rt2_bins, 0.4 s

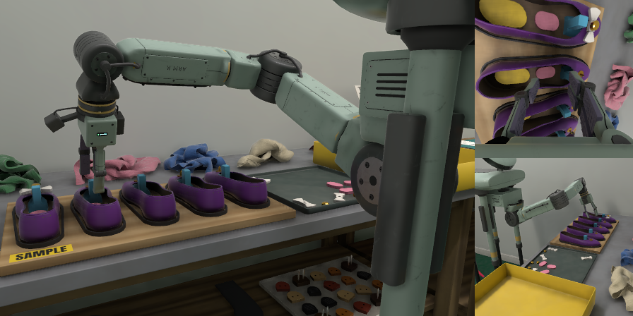R 643 375 937, 40 2 -92, 92 6 40, 53. Base. Camera -140 474 1131, 86 -46 -21, -47 -88 1

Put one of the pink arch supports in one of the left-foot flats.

0 131 129 134 127 143 181 228 128 128 128
